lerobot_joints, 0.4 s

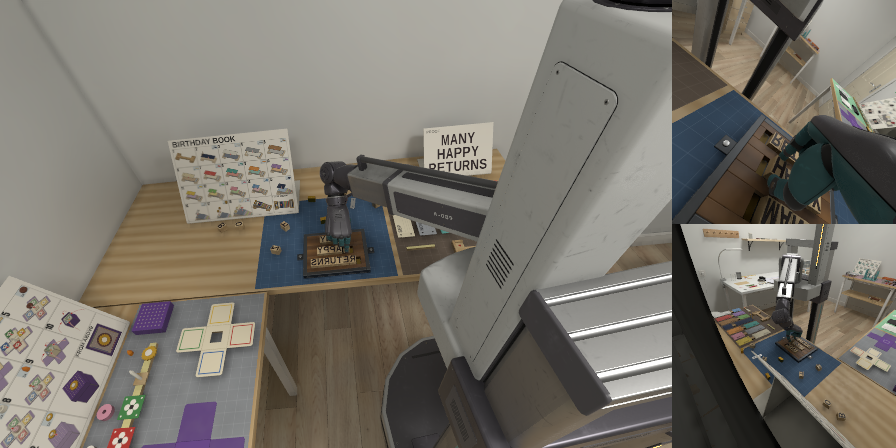R joints -36 75 114 26 -103 -137, 400 339 43, -1 0 -100, -99 13 1, 6, tips 17 28 122, 16 66 123, 7 32 69, -8 29 64, -17 31 56. Torso joints 692. Base. Camera -271 419 848, 69 -6 -72, -17 -98 -8
{"j1.pos": -35.9, "j2.pos": 75.4, "j3.pos": 113.9, "j4.pos": 25.8, "j5.pos": -103.2, "j6.pos": -136.8, "grip.pos": 6, "thumb_x.pos": 16.6, "thumb_y.pos": 28.1, "thumb_z.pos": 121.7, "index_x.pos": 16.3, "index_y.pos": 65.6, "index_z.pos": 122.8, "middle_x.pos": 7.1, "middle_y.pos": 32.5, "middle_z.pos": 69.5, "ring_x.pos": -8.3, "ring_y.pos": 28.8, "ring_z.pos": 64.0, "little_x.pos": -17.2, "little_y.pos": 31.3, "little_z.pos": 56.3, "t1.pos": 692.0, "forward.pos": 0.0, "left.pos": 0.0, "turn_left.pos": 0.0}

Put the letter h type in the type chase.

{"j1.pos": -36.0, "j2.pos": 74.7, "j3.pos": 116.9, "j4.pos": 25.8, "j5.pos": -102.5, "j6.pos": -137.0, "grip.pos": 0, "thumb_x.pos": 18.4, "thumb_y.pos": 44.4, "thumb_z.pos": 116.5, "index_x.pos": 18.4, "index_y.pos": 47.9, "index_z.pos": 118.5, "middle_x.pos": 7.1, "middle_y.pos": 32.6, "middle_z.pos": 69.3, "ring_x.pos": -8.7, "ring_y.pos": 28.9, "ring_z.pos": 62.4, "little_x.pos": -16.1, "little_y.pos": 30.5, "little_z.pos": 57.3, "t1.pos": 692.0, "forward.pos": 0.1, "left.pos": 0.0, "turn_left.pos": 0.0}
